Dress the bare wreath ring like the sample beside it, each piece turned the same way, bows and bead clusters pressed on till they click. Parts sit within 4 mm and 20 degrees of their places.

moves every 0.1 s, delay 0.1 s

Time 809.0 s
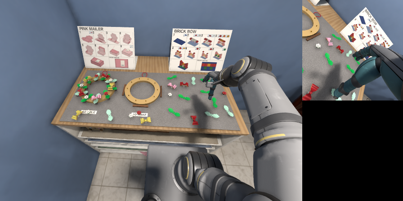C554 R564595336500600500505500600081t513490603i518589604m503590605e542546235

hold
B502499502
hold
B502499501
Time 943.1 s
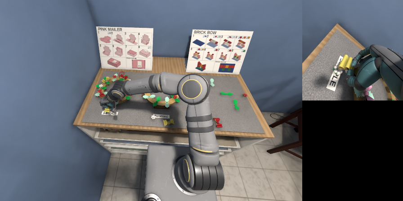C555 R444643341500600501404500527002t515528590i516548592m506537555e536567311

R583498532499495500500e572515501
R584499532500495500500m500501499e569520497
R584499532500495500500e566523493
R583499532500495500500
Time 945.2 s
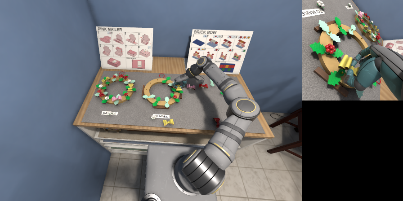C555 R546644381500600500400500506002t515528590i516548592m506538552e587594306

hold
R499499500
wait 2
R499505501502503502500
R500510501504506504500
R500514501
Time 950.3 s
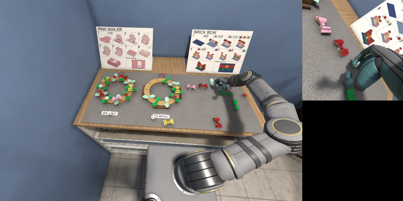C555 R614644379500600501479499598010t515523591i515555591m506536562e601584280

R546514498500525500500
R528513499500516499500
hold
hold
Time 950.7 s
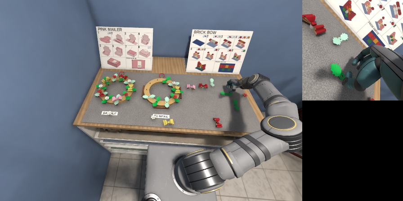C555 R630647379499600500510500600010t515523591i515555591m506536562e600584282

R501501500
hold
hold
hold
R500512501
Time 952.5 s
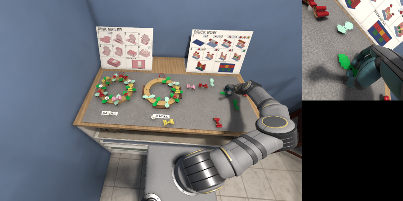C555 R632659379500600500512499599005t515527591i515553592m506536562e601589284

Rt500500499i500497499m500500499
Rt500501498m500500497
Ri500497499
Rt500502499m500500497
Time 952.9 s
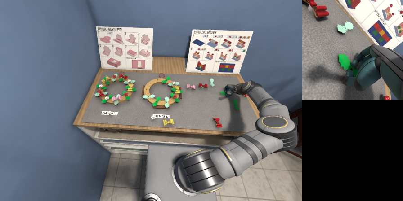C555 R632659379500600500512500599006t515526590i515552591m506536561e601589284

Rm500500497
hold
Rm500500498
Rm500501498
R499494500e501500497
R497483500
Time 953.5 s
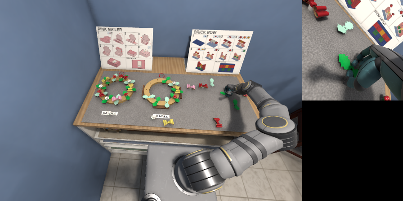C555 R632659379500600500512500599006t514526590i515552591m506537557e601589284

R486469500500501500500
R467460502500502500500
R447461502500503500500
R431472503499504500500
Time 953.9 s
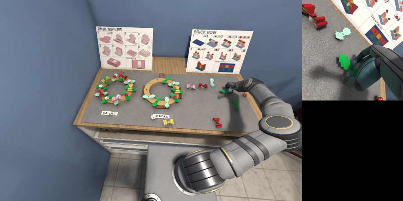C555 R628652379500600500513499599007t514526590i515552592m506537556e600583282

R422483503499504501500
R418493503499505501500
R417497503500505501500
R416499503500505500500e446463516
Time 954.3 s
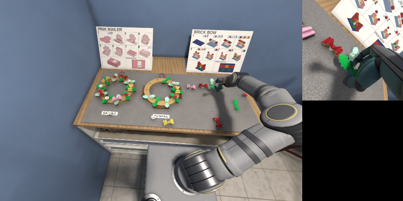C555 R609645380500600500517500599007t514526590i515552592m506537556e589567283

R416500503500505500500
R417500503500505500500
R417499504500505500500
R417499504500505500500
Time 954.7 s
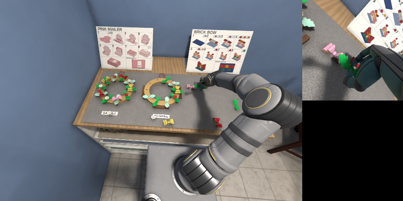C555 R579644381500600500522500597007t514526590i515552592m506537556e571556289

R416499504500505501500
R416499504500505501500i501496498e460495511
R416499503500505500500e466500511
R416499504501505500500
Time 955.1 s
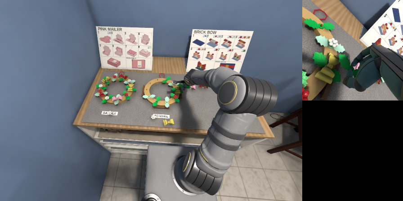C555 R553644382500600500528500596007t514526590i515552592m506537556e555552293

R416500503501505500500
R416500503500505500500
R416499503500505500500
R416500503500505501500
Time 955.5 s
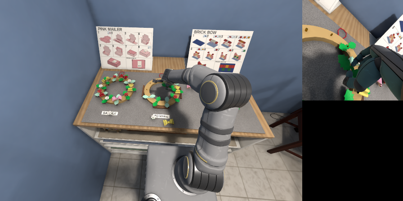C555 R526644383500600500533500594007t514525590i515551591m506537556e545553297

R423501503500504501500
R434504502500504501500
R452505501
R472504500
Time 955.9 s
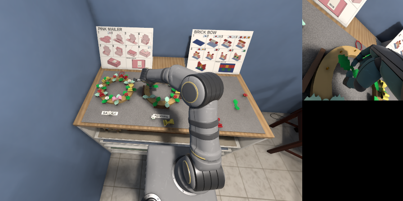C555 R501644384500600500538500593007t514525590i515551591m506537556e535559303

hold
hold
hold
hold
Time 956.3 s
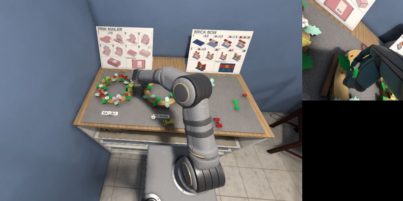C555 R494646384500600500539500592007t514525590i515551591m506537556e531562305

R501500500
hold
R502500501
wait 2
R502500500t501504499i500497499
hold
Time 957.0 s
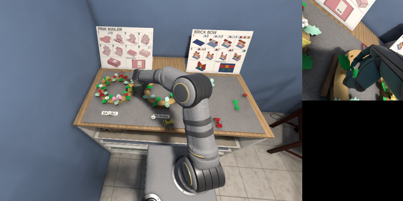C555 R494646384499600500539500592007t514525590i515551591m506537556e531562305

hold
hold
R501506500500501500500e501504504
R501513500500502500500e500507507
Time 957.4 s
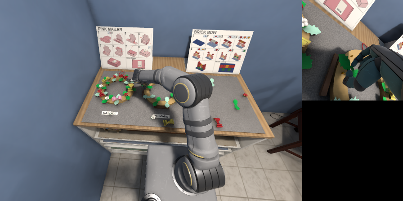C555 R494646384499600500539500592007t515525591i515551592m506537556e531562305

R501517500
R501516500
R501512500
R501510500
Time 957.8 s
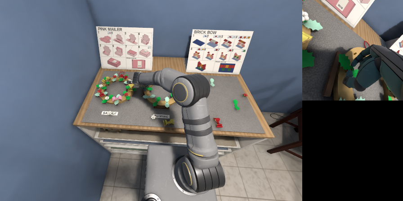C555 R494651384500600500540500592007t515525591i515551592m506537556e531564307

R501508500
R500507500
R501505500
hold
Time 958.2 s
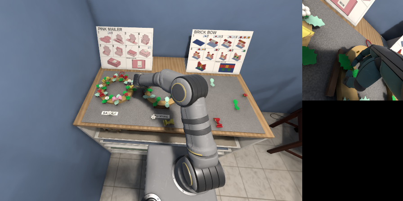C555 R494654384500600500540500591007t515525591i515551592m506537556e530565308

R501501500
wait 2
Rt500502499i500499499
Rt500499500i500499500
Ri500501500
Rt500498500i500502500
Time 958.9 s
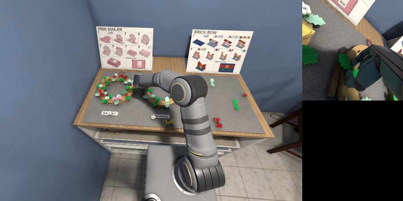C555 R494654384500600500540500592007t515525591i515552591m506537556e530566308

Rt500498500i500504500m500500501
Rt500499500m500499503
Rm500500504
Rm500500505
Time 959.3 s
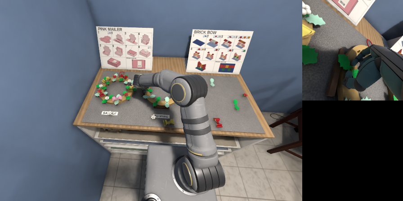C555 R494654384500600500540500592010t515524591i515555591m506537557e530566308

R501499500m500500504
hold
R501492498t499494500i499505500
R502479495500501500500t499493500i499506500
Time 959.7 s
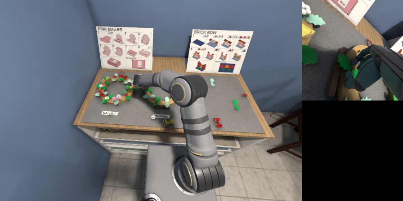C555 R494654384500600500540500591010t515524591i515555592m506537562e530566308

R505474480500505500500
R510477455500511500500
R514487432500516500500
R517494417500519500500i500501500
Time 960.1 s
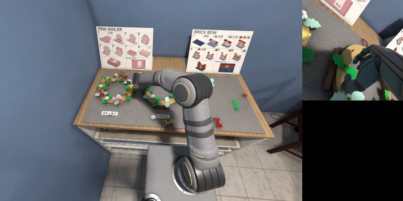C555 R495648379499600500544500590019t514517591i514561592m506537562e531560303

R519498412500520499500
R520499410499521499500
R519500416499520499500
R517500425499518499500
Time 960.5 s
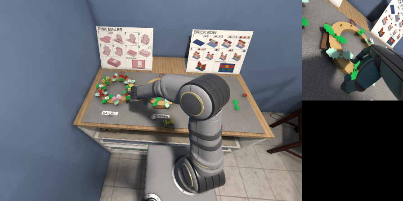C555 R501647353499600501562500579020t514517591i514562592m506537562e532550289

R514500444499513499500
R509500466
R505500485499504500500
hold
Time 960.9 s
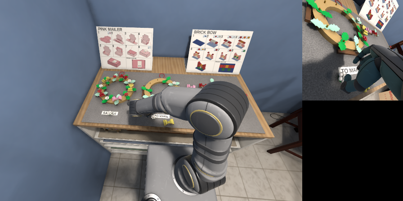C554 R505647333500600501573500568020t514517591i514562592m506537562e533545279

hold
hold
R500509500
R500518500500499500500
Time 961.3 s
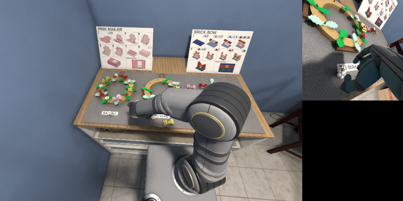C555 R505647331500600500574500567020t514517591i514562592m506537562e533545278

R500524500
R501523500
R501519501e496508518
R501514501t500503500i500497500
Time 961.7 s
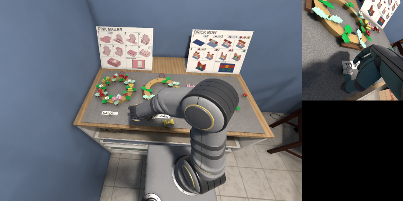C555 R505653331500600500574500567020t514517591i514562592m506537562e531547282

R501509501t500505500i500495500
Ri500495500
Ri500495500
Rt500500499i500499500
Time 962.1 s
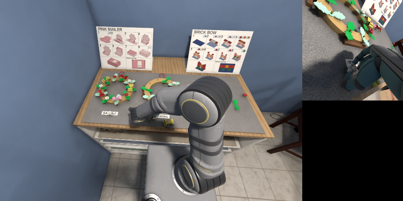C555 R505657331500600500574500568014t514521591i514558592m506537562e530549286

Ri500498499m500500499
R501498500t500501499i501497498m500500497
R501489501500499500500t500503500i500496499
R502479505500496500500m500500497
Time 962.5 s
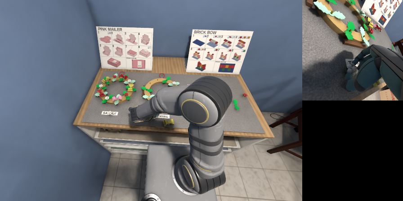C555 R505656331500600500574500568014t514520590i514556591m506537560e530549286

R505469518500490500500t500503499i500496499m500500497
R508465534500483500500t501504499i501496499
R512472551500476500500m500500497
R514482560500472500500i501495499
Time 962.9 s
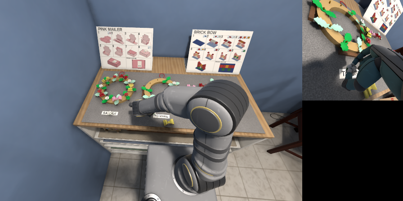C554 R506647338500600500565500576013t514521590i514556592m506537557e534546281

R514492559500473500500m500500498
R513497550501477500500
R509499534501484500500
hold
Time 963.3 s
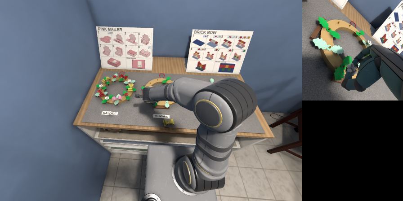C555 R510644355500600499542500591012t515521591i515556592m506537555e537546282

hold
hold
hold
hold
R501505501
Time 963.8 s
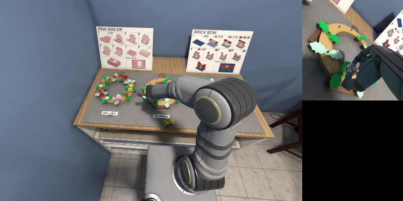C555 R511644358500600500537500593012t515521591i515556592m506537555e538546283

R501509501
R500513501
R500513501
R500512501
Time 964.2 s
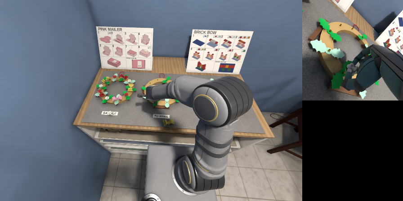C555 R511647358500600500537500593012t515521591i515556592m506537555e537547285

R501510500
R501507500
R501506500500501500500
hold
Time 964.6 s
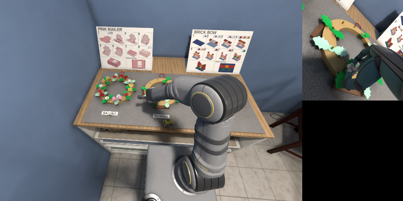C555 R511650358500600500537500593012t515521591i515556592m506537555e537548287

hold
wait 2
R501502500t500507498i501493497
R501503500t501511496i502489494
R501505500t501512496i502488494m500501499
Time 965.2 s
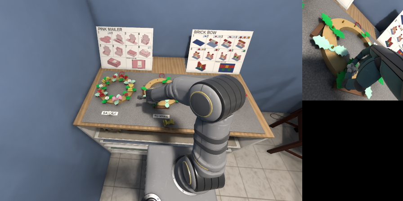C555 R511651358500600500538500593012t515521591i515555592m506537555e536549288

R501506501t501512495i502488494
R501506501t501512496i502488495m500501498
R501506500
hold
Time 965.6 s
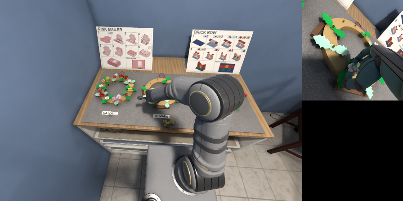C554 R511652358500600500538500592011t515522590i515555591m506538554e536549289

R501505501
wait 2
R501500501
R501497501t500508498i501491497
R501496501t500503499i500497499
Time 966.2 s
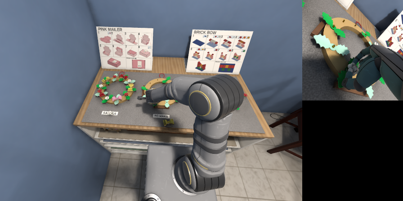C554 R511652358500600500538500592011t515523590i515555591m506538553e536549289

Rt500500499i500500499
Rt500499499i500501499
Rt499498499i500501499
Rt499497500i500501500
Rt499496500i500503500
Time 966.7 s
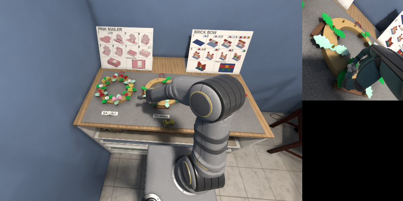C555 R511651358500600500538500593014t515521590i515557591m506538553e536549288

Rt500496500
Rt500498500i500503500m500499502
Ri499502500m500500505
Rm500500505
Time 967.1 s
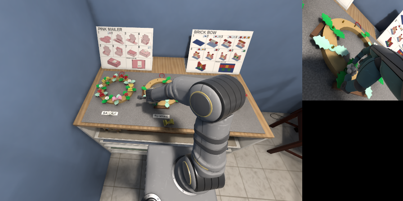C555 R511651358500600500538500592020t514517590i515560591m506538553e536549288

Rm500500505
R501497500m500500504
R502488500m500499504
R506478499500502500500t500502501i500498501m500499503
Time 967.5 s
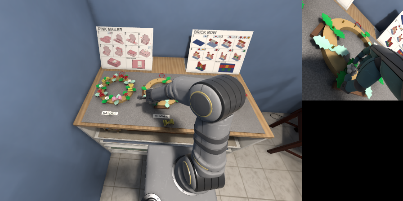C555 R511651358500600500538500593020t514517590i514561591m506537559e536549288

R525478496500509500500t500505501i500496501
R547484493500517500500t500505500i500495500
R566492489500523500500
R575496486500527500500t500502500
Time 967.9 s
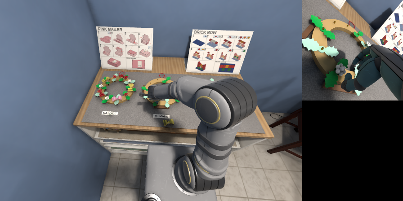C555 R517645357500600500545500590014t514520591i514558592m506536562e538546283

R578498483499528500500t500499500
R578499480499529500500t500501499i501496499m500500499
R578500477499529500500t501500500i500499500m499500500
R577500474500529500500t500502499i500497499
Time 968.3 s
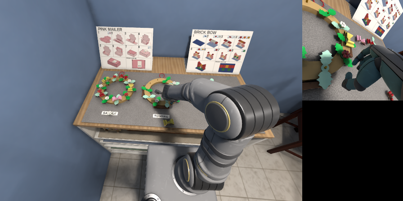C555 R540644353500600500569500573012t514522590i514556591m506536562e542544277

R576500470500529499500t500501501i499502501m500500501
R574500467500529499500
R572500463500529499500i500502501
R571500461500528500500
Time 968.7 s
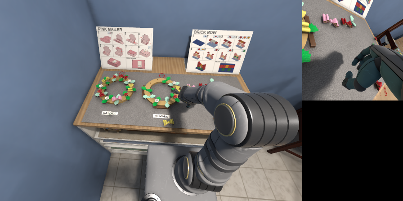C555 R564644344500600500588500547010t514523591i514555592m505536562e544543272

R569500458500528500500
R567500458500527500500
R558503462499524500500
R546506469499519499500
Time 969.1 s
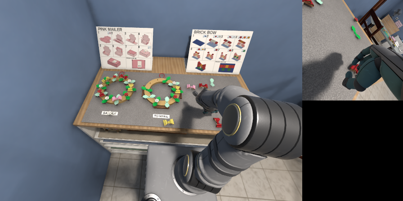C555 R587644331499600501598501518010t514523591i515556592m505536562e546542270

R529506480499512499500
R515504490
hold
R502501500500501500500
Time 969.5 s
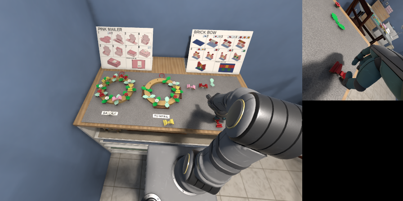C555 R598646323500600500600500502010t514523591i515556592m505536562e548543271

hold
hold
R500510501
R500520501
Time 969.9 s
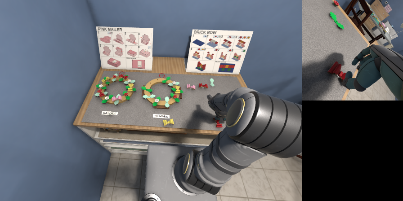C555 R599646323500600500600500500010t514523591i515556592m505536562e549543271

R500526501
R500525501
R500519501
R500514500t500503500i500497500
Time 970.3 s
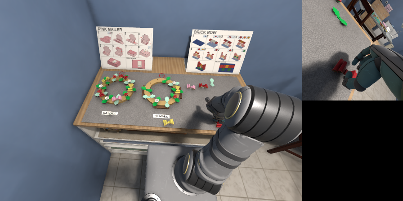C555 R599653323500600500600500501010t514523591i515556592m505536562e551544277

R500509500t500505500i500495500
Ri500495500
Ri500495500
Ri501495500
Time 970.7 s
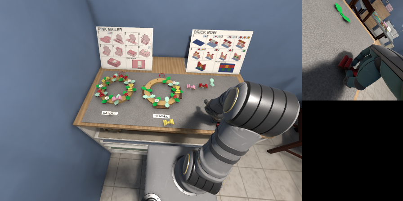C555 R599656323500600500600500501006t514526591i515553592m505536562e552545280

Rt500497500i501494500
Rt501503497i501495497m500500499
Rt502510493i502491493m500500497
R500498501t503517490i503488490
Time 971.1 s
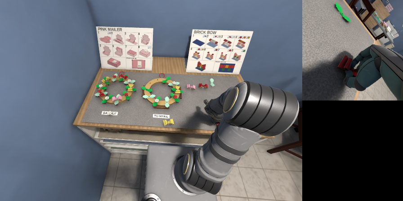C555 R598657323500600500600500501004t514526591i516547592m505536562e552546280

R498488501t502516491m500500497
R494476504500499500500t501517491i503485492m500500497
R479466510500496500500
R461463519500493500500m500500497
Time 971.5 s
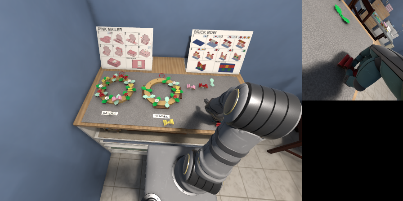C555 R598654323500600500600500501003t516527591i515548591m506537559e551545277

R444471527500490500500t501518489i503485490
R434481532500489500500
R428491534500488500500m500500498
R426496535500488501500t501519489i503484489m500500498
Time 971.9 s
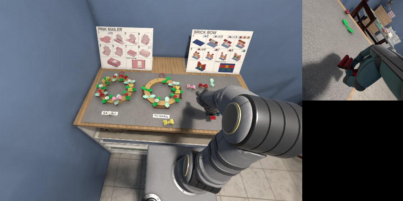C554 R584644330500600500600500510002t515527591i516547592m506537556e546543270

R425499535500488501500
R426500534499488501500
R426500534499488501500t503518490m500501499
R426500534500488500500e492510531
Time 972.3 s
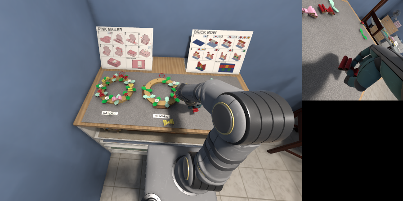C555 R560643341500600500597500523002t514528591i516548592m506537554e543543275

R425500534500488501500
R425500534500488501500
R425500533500487501500
R425500533500487501500
